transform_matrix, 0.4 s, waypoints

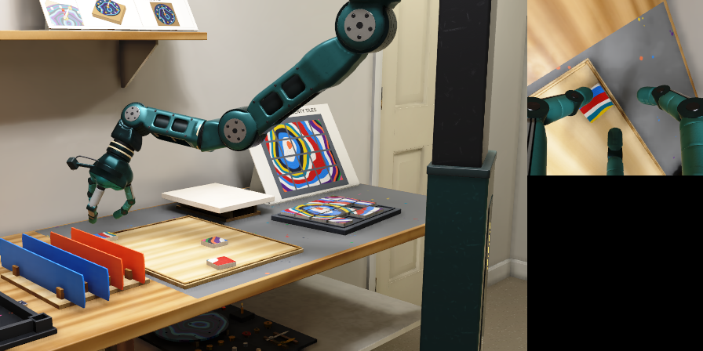R 706 19 79, 43 -19 -88, 5 -97 23, 57, tips 0 -37 152, 32 18 153, -32 18 152. Base. Camera -233 1374 479, 35 -92 -19, -93 -36 0
matrix: 0.902 0.045 0.430 0.706 0.140 -0.971 -0.193 0.019 0.408 0.235 -0.882 0.079; gripper: 0.057; thumb: 0.000 -0.037 0.152; index: 0.032 0.018 0.153; middle: -0.032 0.018 0.152
base: 0.000 0.000 0.000

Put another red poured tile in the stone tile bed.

matrix: 0.907 0.036 0.419 0.706 0.128 -0.973 -0.193 0.019 0.400 0.228 -0.887 0.061; thumb: 0.000 -0.038 0.153; index: 0.032 0.019 0.153; middle: -0.032 0.018 0.153
base: 0.000 0.000 -0.001
